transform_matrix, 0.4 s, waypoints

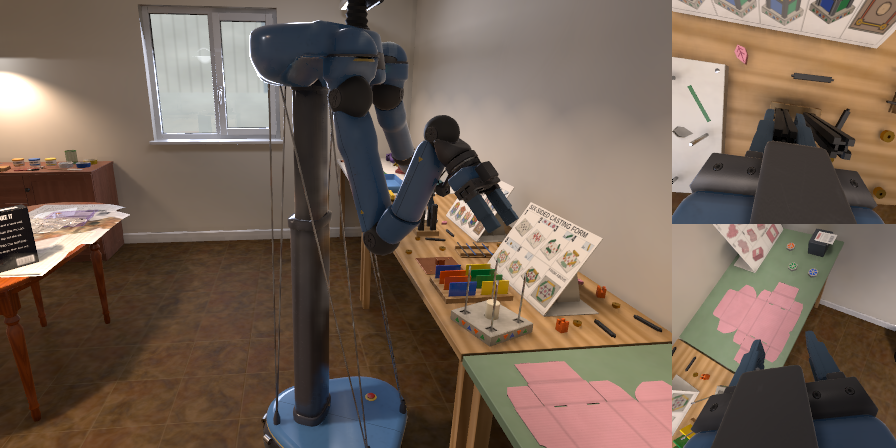R 463 -436 1257, 61 -35 -71, -50 -87 0, 60. L 207 810 915, 31 12 -94, 37 -93 0, 28. Base. Camera 413 -1328 1523, -30 90 -31, 95 32 1
right matrix: 0.613 -0.500 0.611 0.463 -0.357 -0.866 -0.351 -0.436 0.705 -0.003 -0.710 1.257; gripper: 0.060
left matrix: 0.873 0.375 0.313 0.207 0.354 -0.927 0.123 0.810 0.336 0.003 -0.942 0.915; gripper: 0.028
base: 0.000 0.000 0.000

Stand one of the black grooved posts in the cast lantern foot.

right matrix: 0.613 -0.500 0.611 0.463 -0.357 -0.866 -0.350 -0.436 0.704 -0.003 -0.710 1.257
left matrix: 0.868 0.383 0.316 0.207 0.361 -0.924 0.129 0.809 0.341 0.002 -0.940 0.919; gripper: 0.012
base: -0.001 0.000 0.000
